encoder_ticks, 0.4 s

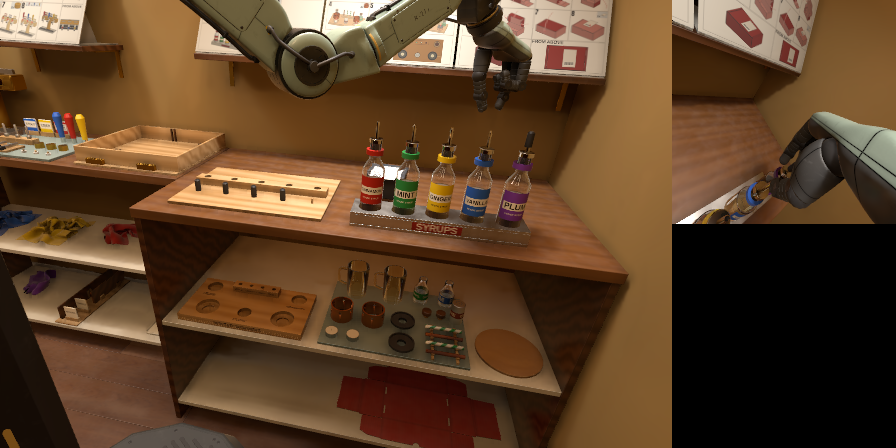R joints 22 45 77 -2 -81 2, 793 -271 317, 6 -2 -100, 91 -41 7, 13, tips 19 33 149, 20 79 150, 8 52 89, -13 48 80. Torso joints 787. Base. Camera -76 -617 439, 66 60 -45, 69 -72 4
2297,2558,2925,2030,1127,2075,13,19,33,149,20,79,150,8,52,89,-13,48,80,787,0,0,2048

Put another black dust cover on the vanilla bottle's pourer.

2225,2455,3117,1988,1021,2120,13,20,33,149,20,79,150,8,52,89,-13,48,80,787,0,0,2048
